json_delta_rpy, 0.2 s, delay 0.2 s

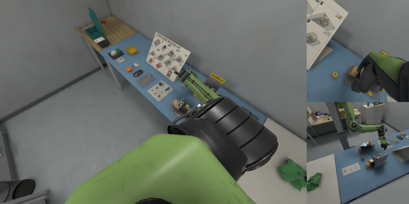R 393 -573 146, -1 -13 -99, 9 -99 13, 25, tips 15 19 124, 15 75 125, 6 43 75, -10 40 66. Base. Camera 104 -36 809, 40 -26 -88, -54 -84 0

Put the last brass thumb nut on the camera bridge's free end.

{"arm": {"position": {"x": 17.0, "y": -7.7, "z": 0.5}, "rotation": {"roll": 1.7, "pitch": 0.1, "yaw": -0.4}}}
